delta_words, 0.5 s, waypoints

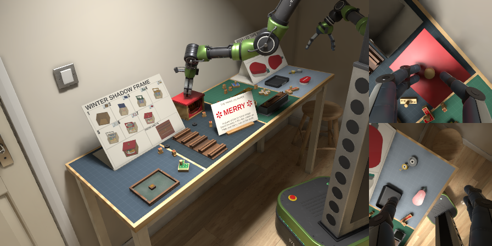R 768 574 1743, -4 99 12, 98 6 -17, 126, tips 0 -75 146, 12 74 147, -12 74 147. L -43 644 1415, -21 98 -3, 7 4 100, 38, tips 0 27 145, 12 -28 146, -12 -29 147. Base. Camera 1590, -5 51 86, 100 9 0

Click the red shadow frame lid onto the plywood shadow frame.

R right 1 down 1 tipaway 0 L right 30 up 80 near 10 tipaway 7 cw 1 tipleft 6 open 6t500503500i500497500m500498500 B500500500
